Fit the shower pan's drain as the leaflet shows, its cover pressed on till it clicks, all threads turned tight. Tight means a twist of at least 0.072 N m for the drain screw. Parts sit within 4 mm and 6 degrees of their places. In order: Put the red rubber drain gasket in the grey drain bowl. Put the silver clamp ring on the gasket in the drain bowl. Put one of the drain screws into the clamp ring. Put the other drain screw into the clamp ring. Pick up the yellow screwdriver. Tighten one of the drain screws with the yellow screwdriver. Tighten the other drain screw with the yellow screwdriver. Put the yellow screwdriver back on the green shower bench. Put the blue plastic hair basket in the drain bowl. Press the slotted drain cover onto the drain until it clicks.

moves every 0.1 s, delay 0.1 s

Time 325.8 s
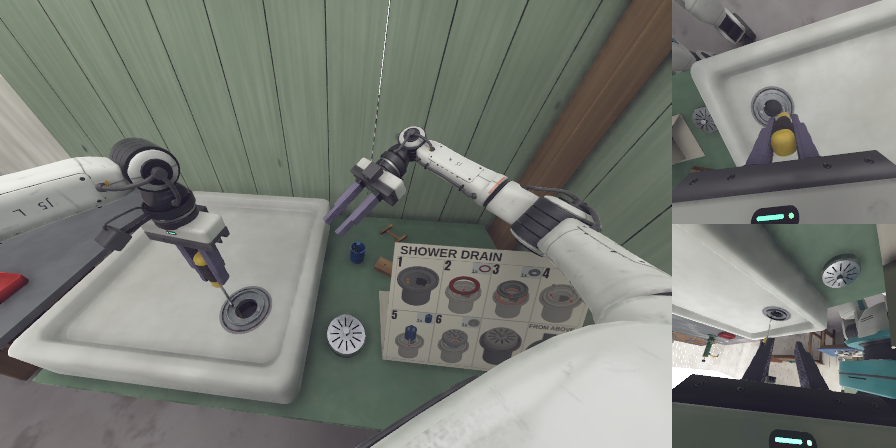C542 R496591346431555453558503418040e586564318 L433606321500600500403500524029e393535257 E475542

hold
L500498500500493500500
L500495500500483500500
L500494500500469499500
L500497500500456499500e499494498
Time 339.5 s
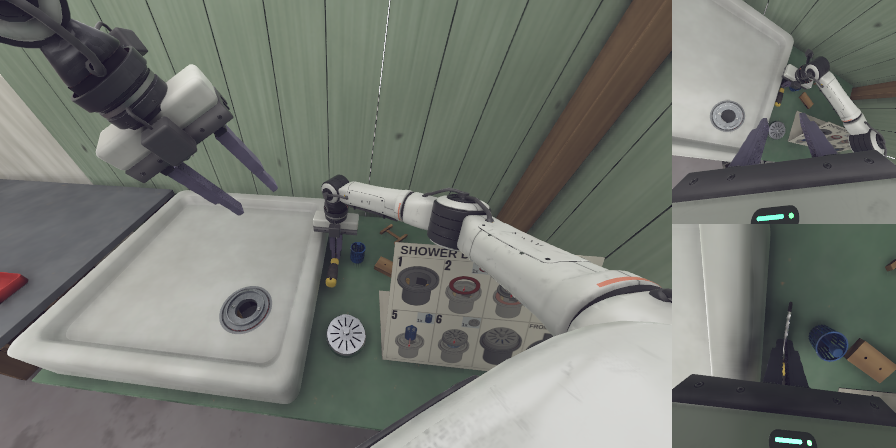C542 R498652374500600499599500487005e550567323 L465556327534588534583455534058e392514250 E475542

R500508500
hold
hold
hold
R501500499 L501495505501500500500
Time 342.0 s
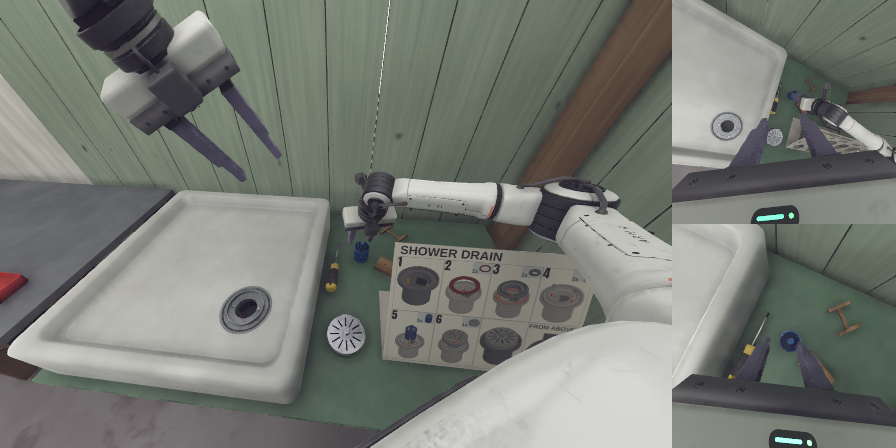C542 R517629374494593537599500516051e589557318 L467546336532587536584456531058e400509255 E475542

hold
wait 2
R503504504500500500489
R506509508500500500480
R507513510
R507515509500500500487
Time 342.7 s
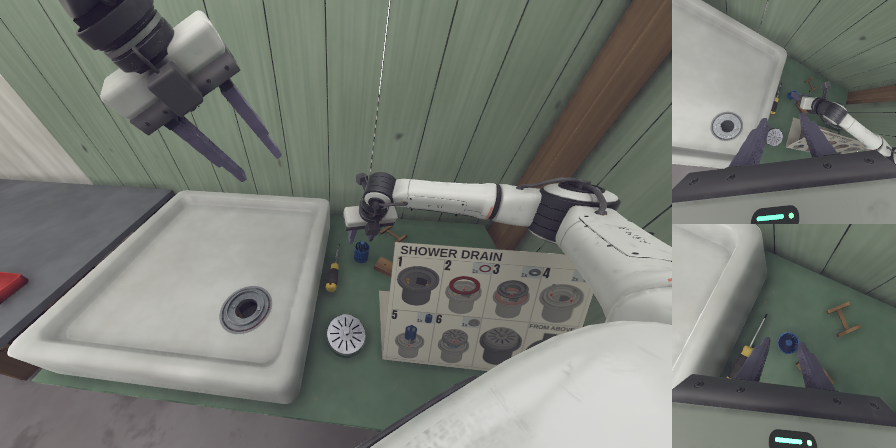C542 R518632377494593537599500516033e589558318 L467546336532587536584456531058e400509255 E475542

R504515506
R502513503
R500510501
R500508500
R500505500
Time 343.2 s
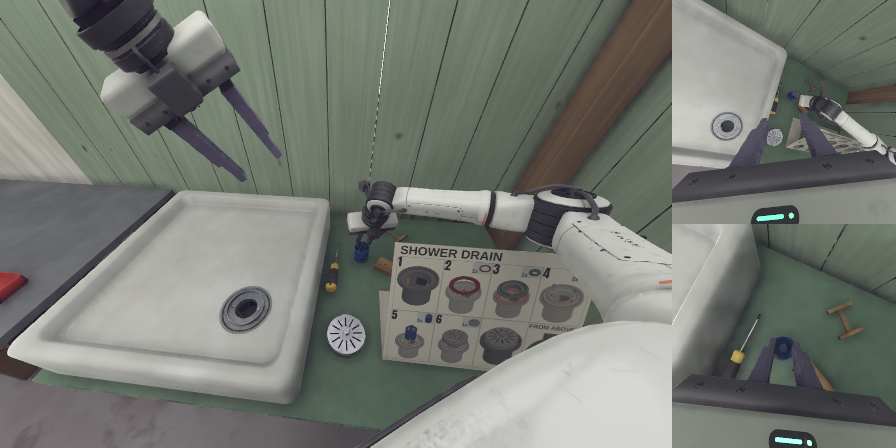C542 R520638379494593537599500516030e588560318 L467546336532587536584456531058e400509255 E475542

hold
hold
R500499500500500500480
hold
R500500500
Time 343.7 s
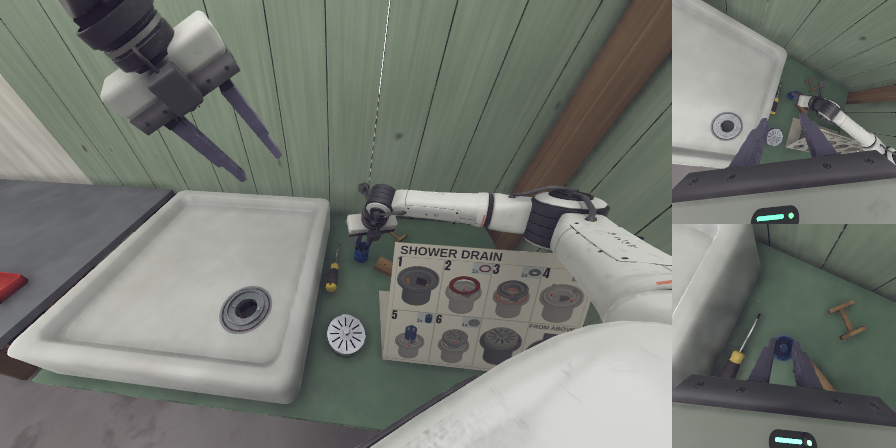C542 R520640379494593537599500516029e588560318 L467546336532587536584456531058e400509255 E475542

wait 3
R500500500500500500497
R500499500500500500497 L500500501
R500492500500500500497 L500498506501501501500
R499482498500500500497 L501497510502502502500
R493475489499497501497 L502497512502502503500
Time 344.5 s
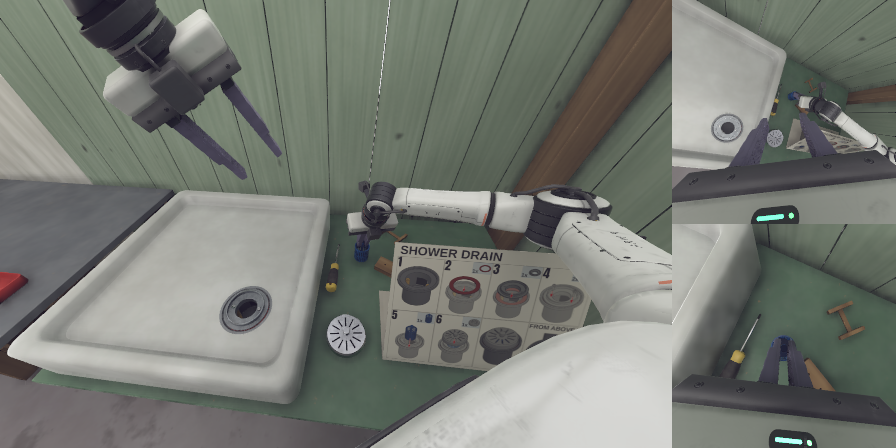C542 R520637379494593537599500516013e588560318 L467545338532587537585457530058e401509256 E475542

R486471479498494501497 L501497511502502503500
R481470471498492501497 L500498506
R478472464497491502497
R476473462497490502497 L500500500
R476474462497490501497e496490504
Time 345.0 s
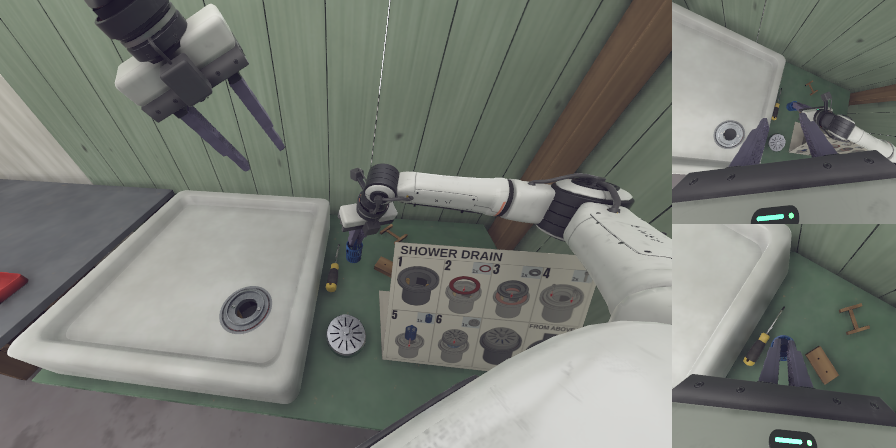C542 R511621364487594533596503529013e591555318 L467544342530588538587459527058e405508258 E475542

R476474462496490501497e495489505
R476474462496490502497
R473476462498491502497
R471478463499492501497
R467483465500493501497
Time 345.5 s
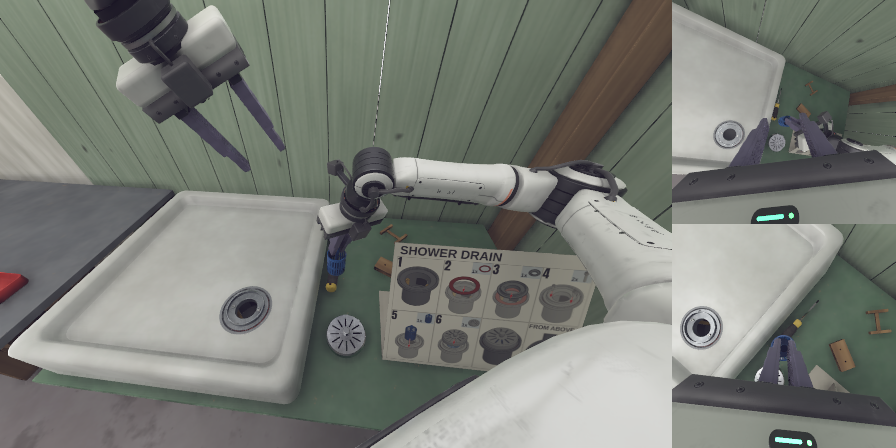C542 R497607343479594525589508546013e587551321 L467545342530588538587459527058e405508258 E475542

R463488468503494501497
R459493471504495501497
R456498475505494500497e452499510
R454503480504492500497e453498507
R452506484503490500497e455502503
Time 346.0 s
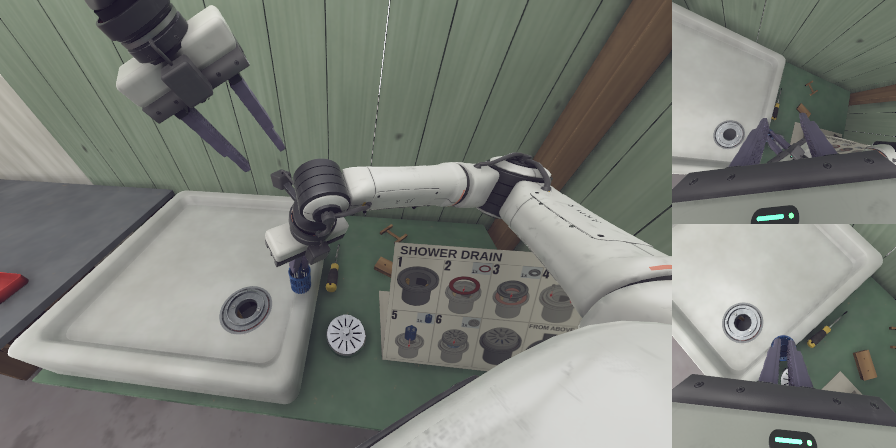C542 R475603327475592529582504557013e566550327 L467545342530588538587459527058e405508258 E475542

R451510489502487499497
R452513493501485498497
R454513496500485499497
R458513497500486499497
R469510498501490499497
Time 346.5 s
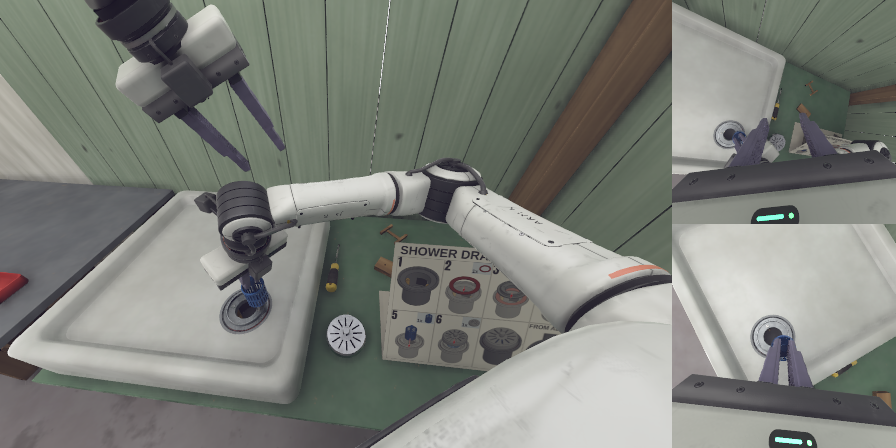C542 R446610322471593523564500577013e538552325 L467545342530588538587459527058e405508258 E475542

R480506498500493500497
R491503500500496501497
R497501500500499501506
hold
hold
hold
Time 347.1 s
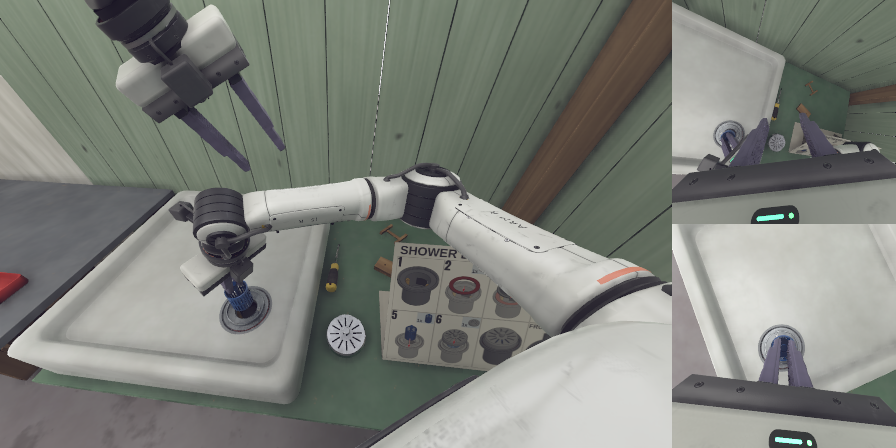C542 R441611321470593522558500581013e534553324 L467545342530588538587459527058e405508258 E475542

hold
hold
R501500500
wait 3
R500509500
R500517500
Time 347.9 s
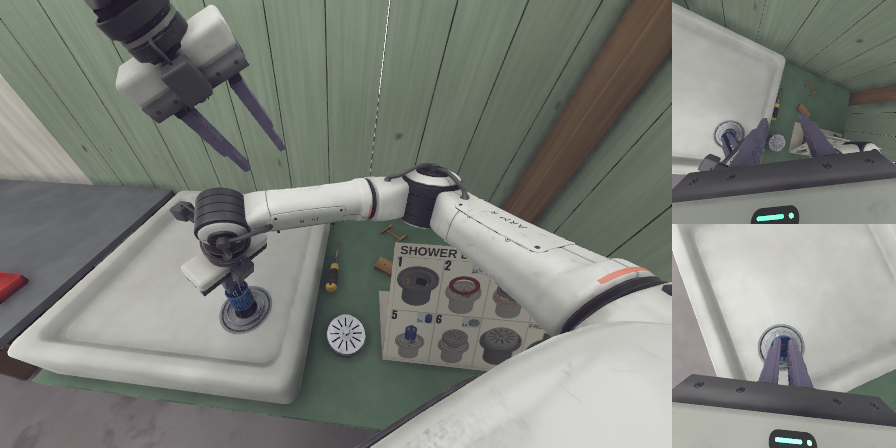C542 R441612321470593522559500581013e534553324 L467545342530588538587459527058e405508258 E475542

R500518499
R500516499
R500516500
R500516500
R500520500
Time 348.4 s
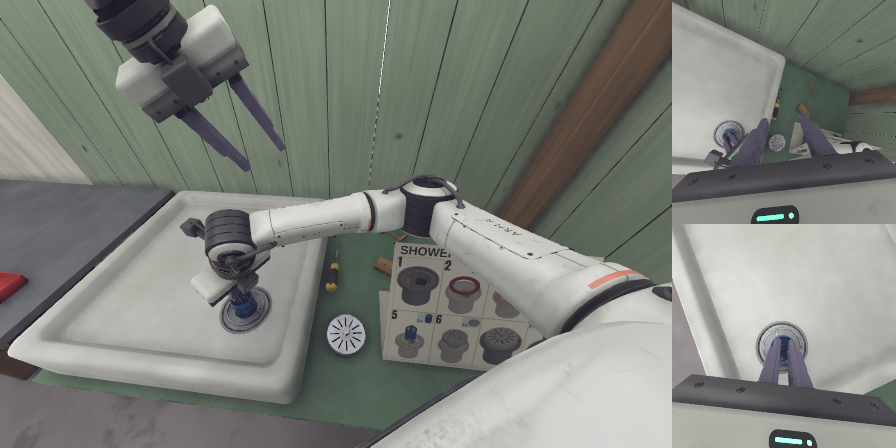C542 R441621321470593522559500581013e535558323 L467545342530588538587459527058e405508258 E475542

R500524500
R500523500
R500520500
R500514500
R500509500
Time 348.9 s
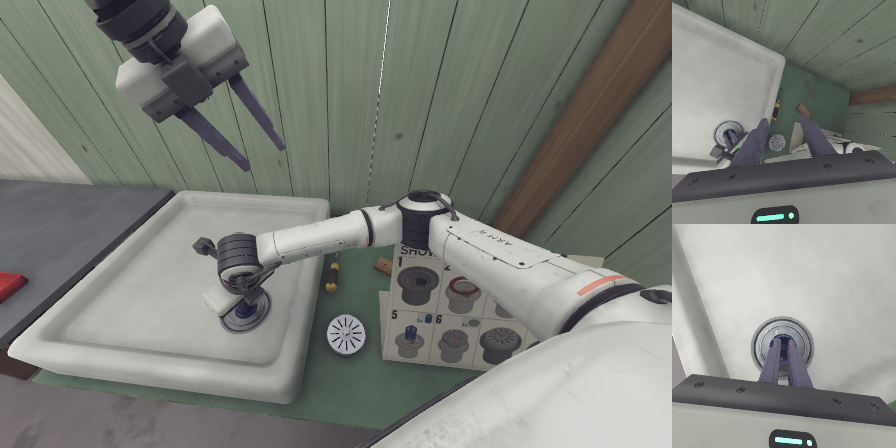C542 R441633321470593522559500581013e535564321 L467545342530588538587459527058e405508258 E475542

R500504500
hold
hold
R500502500500500499513
hold
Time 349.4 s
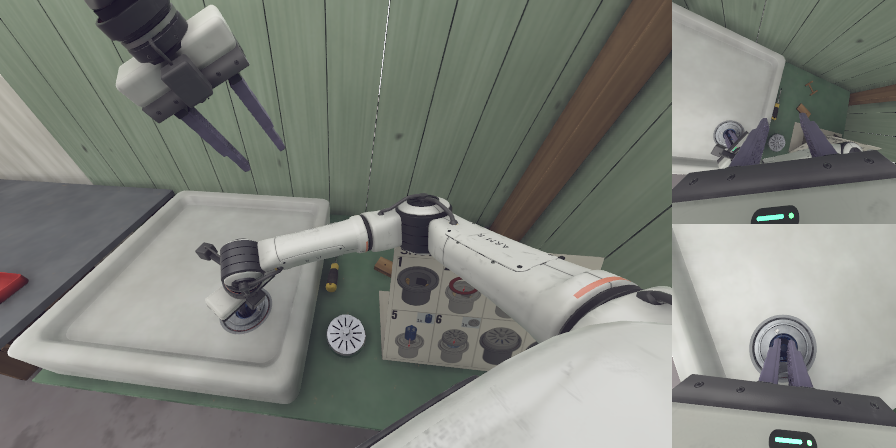C542 R441635321470593522559500581013e534565321 L467545342530588538587459527058e405508258 E475542

hold
hold
hold
R500499500 L500500500
R500494500
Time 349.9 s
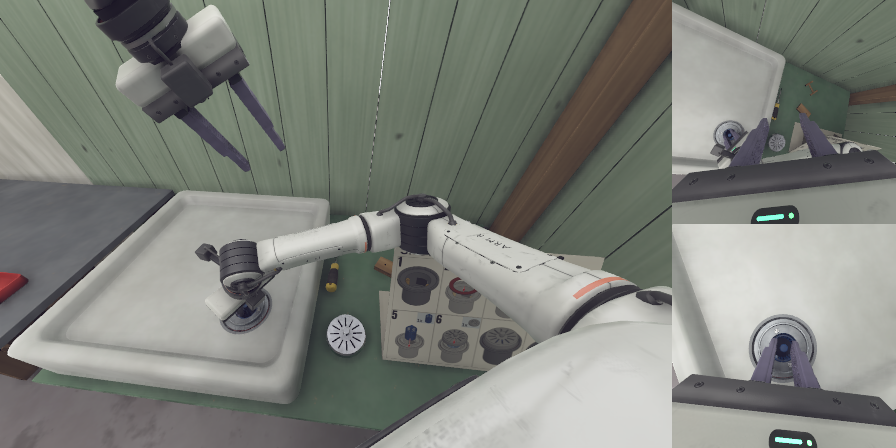C542 R441635321470593522559500581026e534565321 L467545342530588538587459527058e405508258 E475542

R500487500
R504478500
R510470501
R520467501500500501500
R531469500
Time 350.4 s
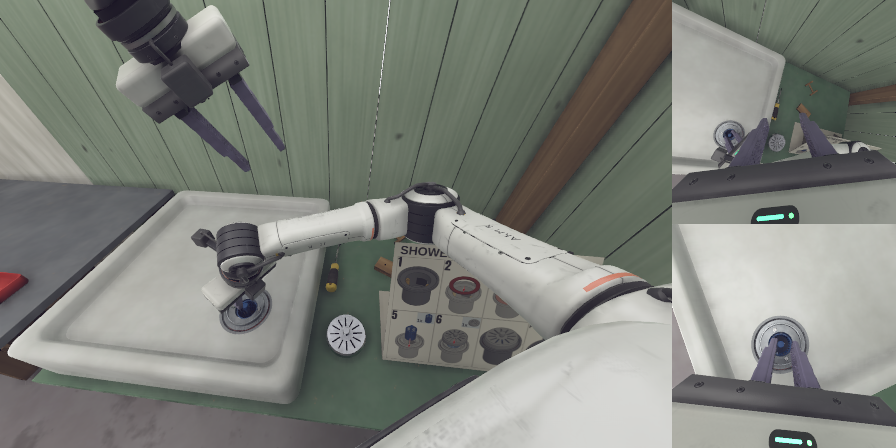C542 R444624321470593522558500581026e536561323 L467545342530588538587459527058e405508258 E475542

R539472500500501500500e534483509
R541473500
R541472500
R541472501500501500500
R541473501 L502504499501501501500
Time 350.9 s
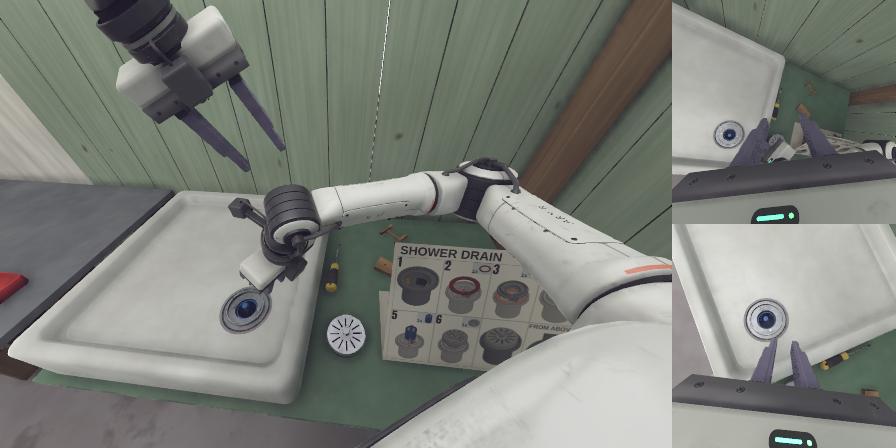C542 R465608321469592523559500581026e556552327 L467545342530587538587458527058e405508258 E475542

R541473500 L504511496502503501500
R540472501500501499500 L508521492502505502500
R541473504 L512532489503508504500
R539476512 L515540487504510505497
R535481523500501500500 L516543485504511505500
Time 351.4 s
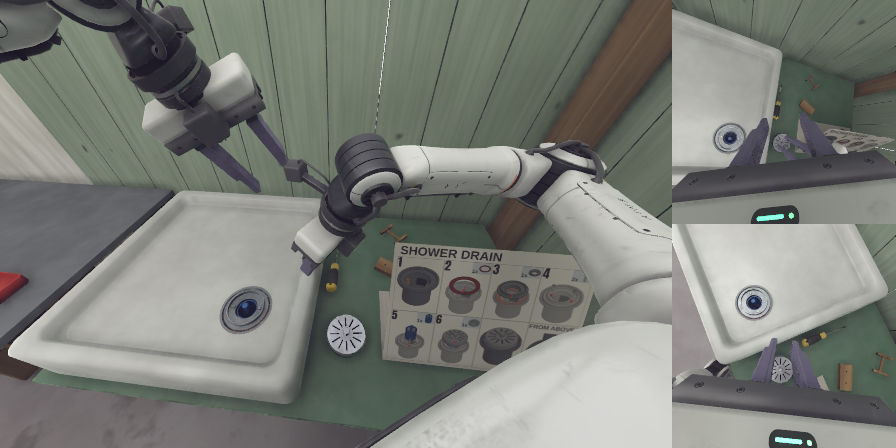C542 R488593323469592524560500580026e578545324 L472556338530587539591462516058e402512258 E475542

R528487532 L517544484504511505500
R520495538 L517545484504512505500e497512502
R513499534e514497493 L517545485504512505500
R508500525 L517545485505512505500
R504500514 L517544484505512505500
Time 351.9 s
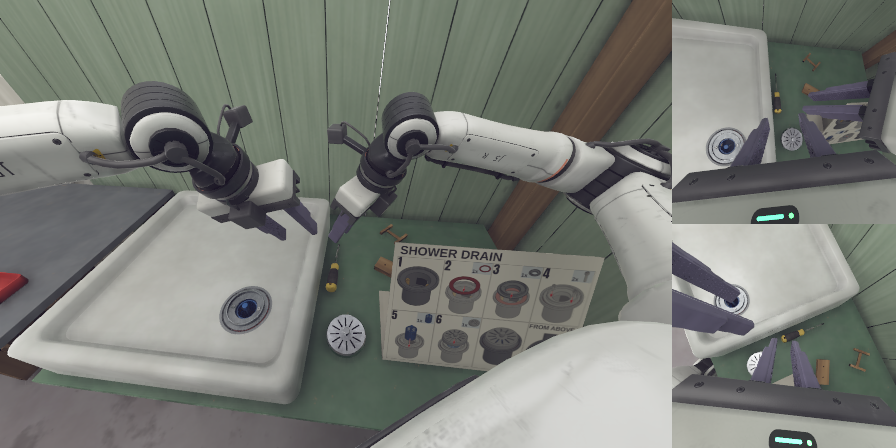C542 R500588340469592524561500579026e594542318 L481581329530587540595471492055e399519259 E475542

R501500505 L517545483504511505500
L517545484504511505497
R500500500 L517544485504511505500
L517544484505512505500
L517545484505512506500
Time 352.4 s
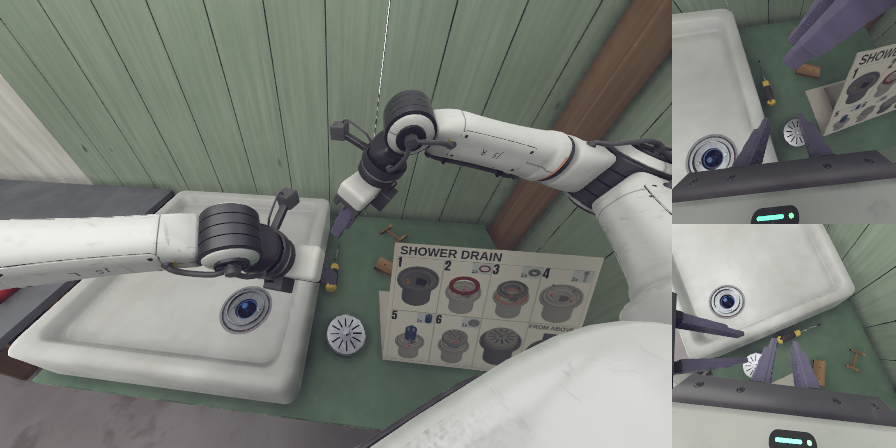C542 R501588342469592524561500579026e594542318 L491606320530586541593482469052e402529264 E475542

R500500500 L517544484504511506500e515520511
L517544484504511505500e517521511
L516543485505511505500
L515541486504510505500
L513533488503508504500
